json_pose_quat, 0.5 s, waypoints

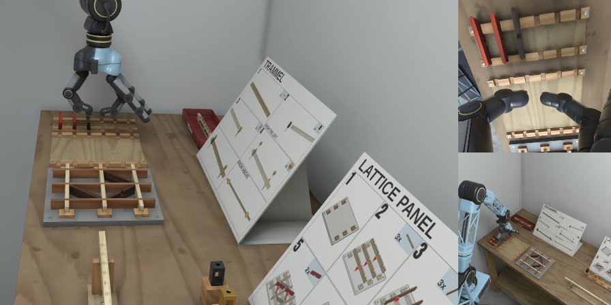R 599 -14 57, 0 0 -100, 89 -46 0, 17, tips 0 -21 157, 30 125 157, 0 19 160, -30 124 157. Camera 115 -1386 569, 51 78 -38, 86 -50 11
{"arm": {"position": [0.599, -0.014, 0.057], "rotation": [0.000, -0.855, -0.519, 0.002], "gripper": 0.017, "thumb": [0.000, -0.021, 0.157], "index": [0.030, 0.125, 0.157], "middle": [0.000, 0.019, 0.160], "ring": [-0.030, 0.124, 0.157]}}

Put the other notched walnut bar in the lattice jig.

{"arm": {"position": [0.616, 0.086, 0.046], "rotation": [-0.001, -0.806, -0.592, 0.002], "thumb": [0.000, -0.021, 0.158], "index": [0.030, 0.124, 0.158], "ring": [-0.030, 0.124, 0.158]}}
